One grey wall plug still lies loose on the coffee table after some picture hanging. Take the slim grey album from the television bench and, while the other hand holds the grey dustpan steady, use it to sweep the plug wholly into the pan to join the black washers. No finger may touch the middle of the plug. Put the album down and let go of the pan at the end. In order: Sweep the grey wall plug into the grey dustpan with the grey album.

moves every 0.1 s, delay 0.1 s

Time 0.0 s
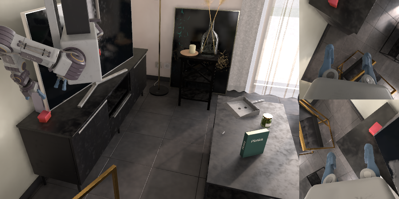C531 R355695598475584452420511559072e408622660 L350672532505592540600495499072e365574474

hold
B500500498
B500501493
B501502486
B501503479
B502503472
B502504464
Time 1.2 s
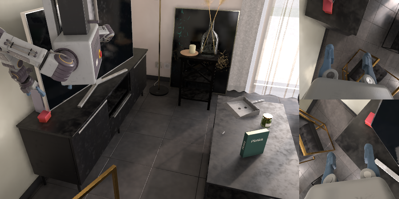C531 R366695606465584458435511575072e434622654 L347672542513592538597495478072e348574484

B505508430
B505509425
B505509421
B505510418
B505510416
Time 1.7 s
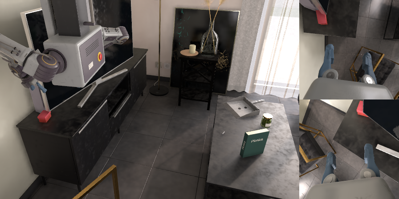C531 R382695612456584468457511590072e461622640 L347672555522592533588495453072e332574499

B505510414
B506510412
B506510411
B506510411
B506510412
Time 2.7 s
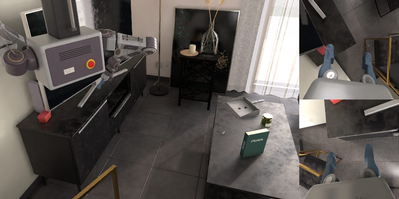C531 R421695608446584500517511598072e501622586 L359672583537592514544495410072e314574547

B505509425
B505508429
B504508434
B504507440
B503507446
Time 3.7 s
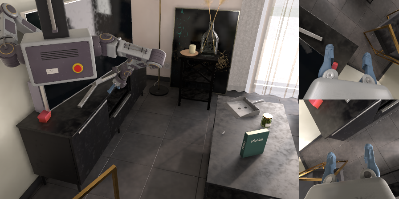C531 R442695593450584522555511583072e507622543 L376672595540592497504495400072e319574579

B501502485
hold
hold
hold
hold
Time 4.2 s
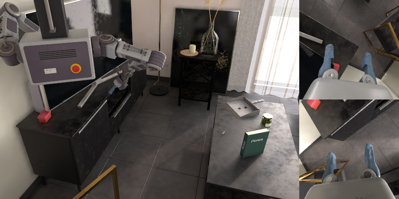C531 R443695592451584524558511581072e507622540 L377672596540592496501495400072e320574581

hold
L491502496501501501493
L480504492501503502500
L463508485502505504500
L450510481503507506500
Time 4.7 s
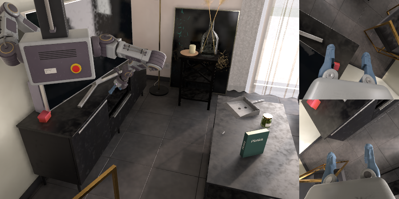C531 R443695592451584524558511581072e507622540 L372673594538592496498497400065e317574579

L440512479504508507500
L435513480504509508500
L433515482504510508500
L432515486503511509500
L431516490503511510500
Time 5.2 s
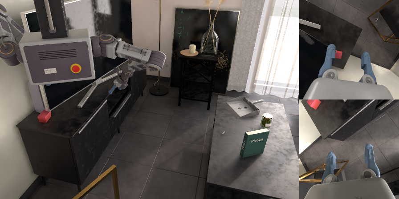C531 R443695592451584524558511581072e507622540 L345678586528596498485502401065e305572572

L430516494503511510500
L430516499503511510500
L430516504503512510500
L430516511503512510500
L431516516502512511500
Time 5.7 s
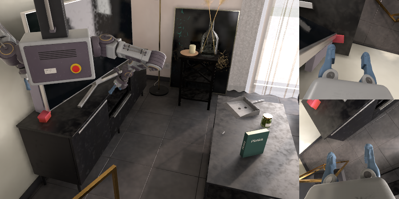C531 R443695592451584524558511581072e507622540 L316685586515599499469503405065e297574566

L433516521502512511500
L438515523502511510500
L450512522502509508500
L462509518501507507500
L477505512
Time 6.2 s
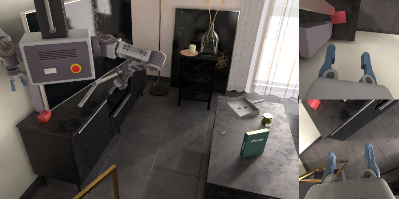C531 R443695592451584524558511581072e507622540 L293691594502600500455501411065e295580569

hold
L497501503501501501500
hold
hold
L500500500
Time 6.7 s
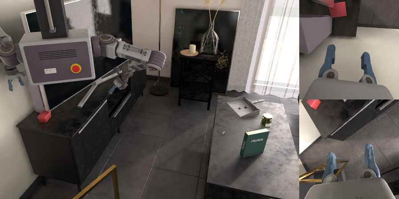C531 R443695592451584524558511581072e507622540 L290692596500600500453500412065e295581570

L500500503500498500497
L501500510500496500500
L502500519500492500500
L503499528500489500500
L504499535500488500500
L506500539500490500500
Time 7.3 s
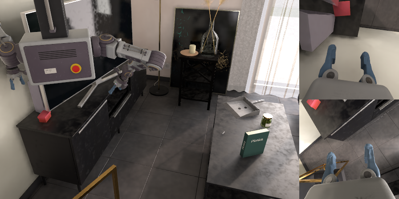C531 R443695592451584524558511581072e507622540 L291692602500600500462500408062e297583573

L508501540
L511502539500499500500
L513503538500504500500
L515503537500509500500
L514503534501512500500
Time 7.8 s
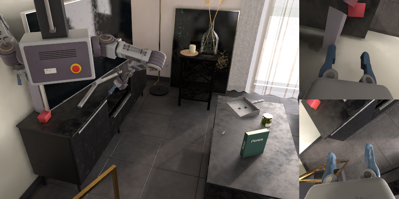C531 R443695592451584524558511581072e507622540 L294692619500600499466499406062e304590581

L512503528501511500500
L509502520501508500500
hold
hold
L500500501500501500500
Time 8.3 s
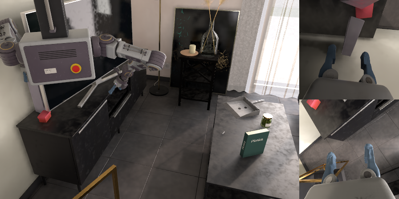C531 R443695592451584524558511581072e507622540 L299693628500600500454500411062e309594585

hold
hold
L499510499500500500494
L499519499
L499531499
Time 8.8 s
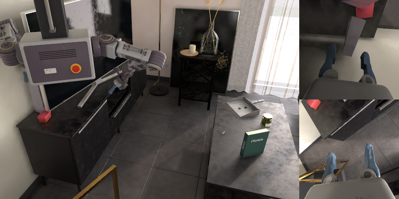C531 R443695592451584524558511581072e507622540 L298696628500600500454500411062e309596585

L500536500
L500537500
L500533500
L500521500
L500511500
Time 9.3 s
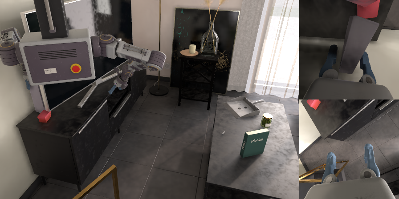C531 R443695592451584524558511581072e507622540 L298709628500600499454500411056e310609587

hold
L500500500501500500460
L500500500500500500460
L500499500500500500460
L500500500500500500460
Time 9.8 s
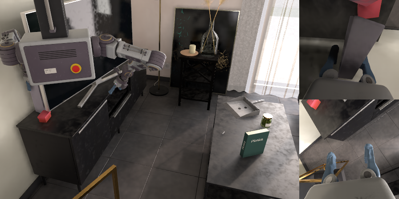C531 R443695592451584524558511581072e507622540 L298710628500600500454500411042e310609587

L500500500500500500460
L500500500500500500467
hold
hold
hold
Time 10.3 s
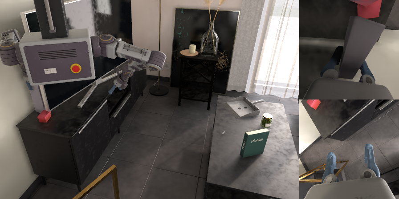C531 R443695592451584524558511581072e507622540 L298710628500600500454500411029e310609587

hold
R498501499500500500486 L500490500
R496503499501499501500 L500479500
R494505498 L500464500
R492507498502498502500 L498455499500499500500
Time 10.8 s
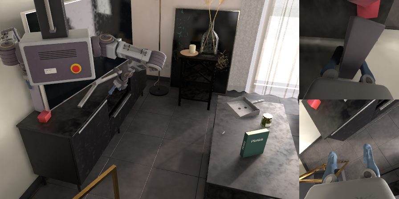C531 R442696592450583524558511581058e506623540 L298705628500600500454500411029e309604587

R490509497503498502500 L495457489500495500500
R487511496503497503500 L490464478500491500500
R484513495504496503500 L486478467500488500500
R483515493504496504500 L484487461499488500500
R482516493504496504500 L485494458499491500500
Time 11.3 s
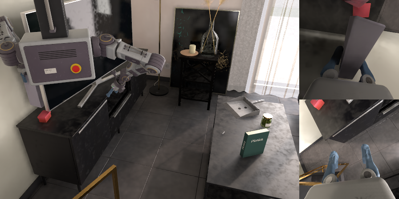C531 R437701590446580526553509584058e505628539 L294692619499600501464501407029e303588580

R481516492505496504500 L486497454499496500500
R481517491505496504500 L487498448499502500500
R481517491505496504500 L488498443498507500500
R480517490505496504500 L493496441496512501500
R481516490505496504500 L499494445494516503500
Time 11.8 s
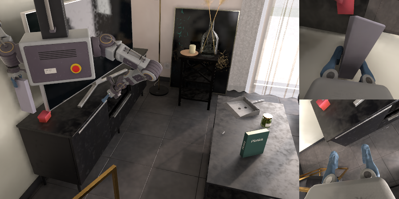C531 R429708586440575528548506588058e501636536 L289690597499600499462499408029e296581570

R481516490505496504500e491514497 L504493451493519505500
R483515490505496504500e495511502 L507492457492520506500
R485514491505496503500e497509506 L508491461491520506500
R487513492504497503500e496509503 L509491464491520506500
R489511493503497502500e495508501 L508491464491520506500
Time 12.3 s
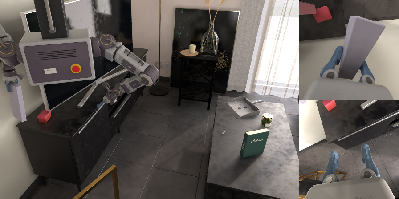C531 R422714582435570529543502590058e498642535 L292687579489599491438486423029e300574569

R490509494503498502500e495507501 L508491466492519505500
R493507495502498502500e498505502 L507492471493516504500
R494505496502499501500e499503503 L506494477494513503500
R497503497e500502503 L504496486496508502500
hold
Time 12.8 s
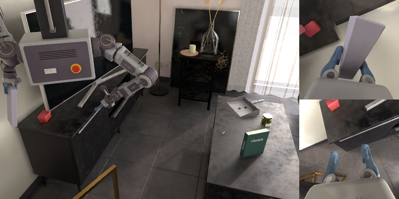C531 R419717580432567530541500591058e496644536 L295685567480597485424475440029e305571571

L500499498
hold
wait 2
B500499500
B499495501
B498489503
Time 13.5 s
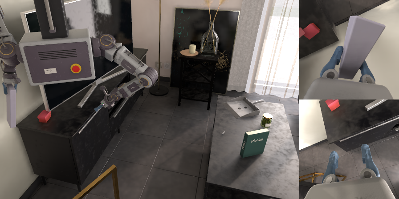C531 R419717580432567530541500591058e497644537 L295684567480597485424475441029e306571571

B496483505
B495477506
L501499500499500501500 B494471507
B494465508
B493460509
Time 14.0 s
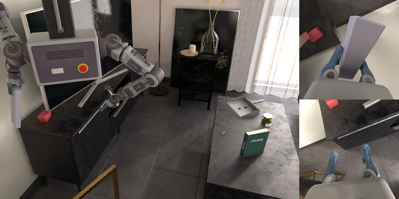C531 R429717581432567529539500592058e510644540 L306684565480597484425474439029e318571570

B491455510
B490451512
B490446513
B489442514
B488438515
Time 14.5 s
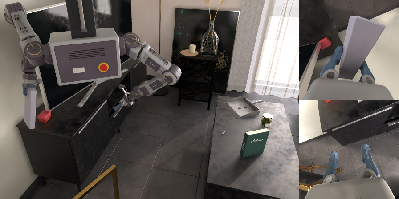C531 R452717584431567526535500594058e536644547 L330684563480596483427474436029e343571569

B488435516
B487432516
B487429517
B486427518
B486425518
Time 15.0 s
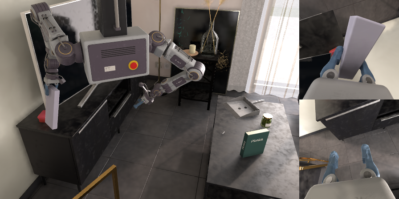C531 R485717591429567522529500596058e571644558 L363684562481596482431474432029e377571568

B486424518
B486424518
B486424519
B486424519
B486424518
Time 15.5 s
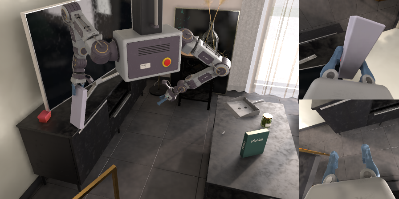C531 R520717600428567517523500597058e608644573 L401684564482596480436474428029e414571570

B486425518
B486427517
B487429517
B487432516
B488435516
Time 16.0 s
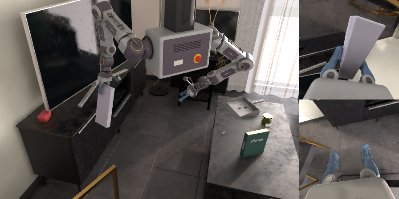C531 R551717610427567513517500598058e637644586 L434684567483596480440474424029e443571574

B488438515
B489442514
B490446513
B491451512
B491455511
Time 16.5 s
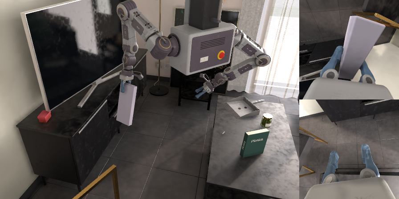C531 R581717622427567509512500599058e670644604 L467684572485596479445474421029e478571580

B492460509
B493466508
B494472507
B496477506
B497482504
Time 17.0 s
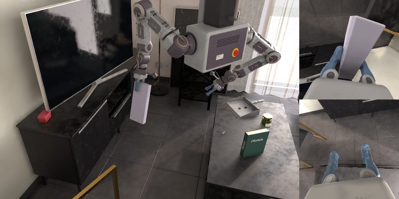C531 R597717628426567507509500600058e685644613 L484684575485596478447474419029e493571583

B498489503
B499495501
B499497501
B498493502
B497487503
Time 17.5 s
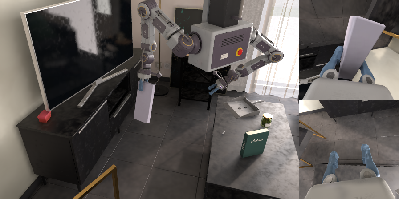C531 R600717630426567506508500600058e689644615 L488684576485596478448474419029e497571584

B496480504
B495474506
B494469508
B492463509
B491458510
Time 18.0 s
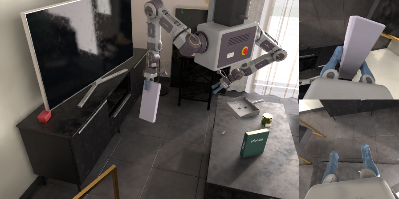C531 R611717635426567505506500600058e701644623 L500684579486596478449474418029e510571587

B490453511
B490448513
B489444514
B488440515
B487436515
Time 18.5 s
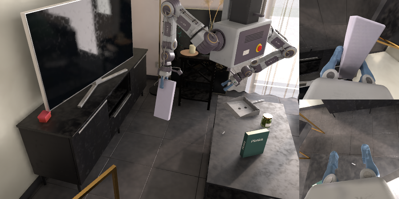C531 R633717646426567501501500600058e724644638 L524684585487596477453474416029e535571594

B487433516
B487430517
B486428518
B486426518
B485425518
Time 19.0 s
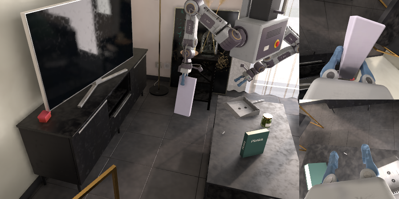C531 R662717663426567497495500600058e754644661 L557684596488596476458474413029e568571606

B485424518
B485424519
B485424519
B485424519
B486425518
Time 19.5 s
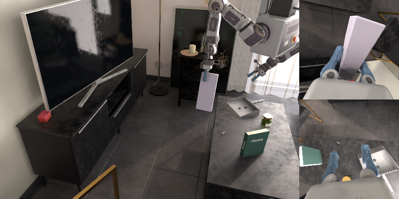C531 R692717684426567492489500599058e784644688 L593684609490596476464474410029e603571620

B486427517
B486430517
B487432517
B487435516
B488438515
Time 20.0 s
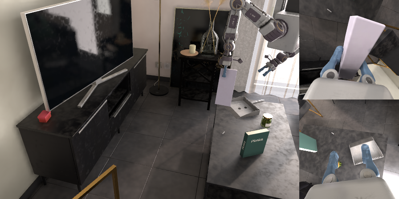C531 R720717705427567487483500598058e811644714 L625684624492596475470474408029e634571635

B488442514
B489446513
B490451512
B492456511
B493462509
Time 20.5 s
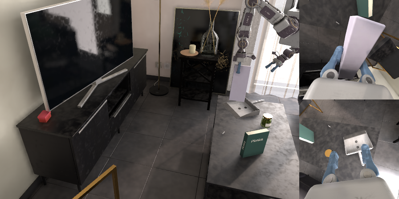C531 R740717722428567484478500598058e830644735 L649684637493596475474474407029e656571648

B493467508
B494473507
B495478506
B497484504
B498490502
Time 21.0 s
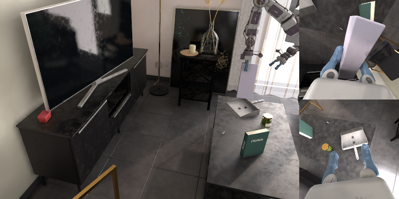C531 R750717732428567482475500597058e839644746 L662684644493596475477474406029e667571655

hold
hold
hold
hold
hold
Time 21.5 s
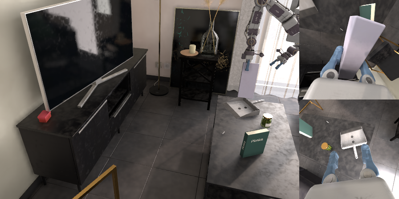C531 R751717732428567482475500597058e839644746 L663684645493596474477474406029e668571655

hold
hold
R500501500 L500501500
R500505500e500505500 L500504500e500504500
R500510500e500510500 L500509500e501510500
R500517500e500517500 L500515500e501515499
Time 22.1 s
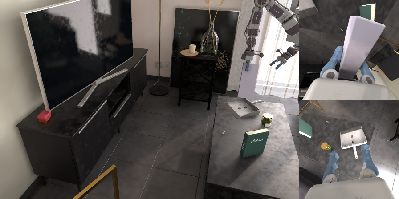C531 R751719733428567482475500597058e839645746 L663686645493596474477474406029e668572655

R500522500e500522500 L500521500e501521500
R500527500e499527499 L500527500e499527501
R500532500e498530499 L500532500e497532502
R500531500e499529499 L500530500e498530501
R500530500e499529499 L500529500e499529501
